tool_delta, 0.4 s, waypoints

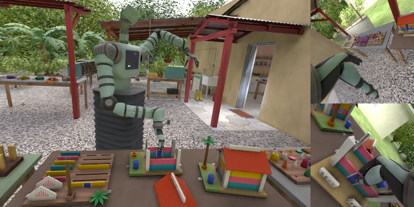R 59 503 823, -3 100 1, 18 1 -98, 3, tips 12 31 105, 18 47 105, 3 46 105. L 306 49 1384, 0 100 0, -93 0 38, 81, tips 13 10 103, 18 -89 104, 3 -90 105. Base. Camera 1280, 2 27 96, 100 -6 0

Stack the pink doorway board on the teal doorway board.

R500500500500500500508t500495500i500506500m500505500 B500500500
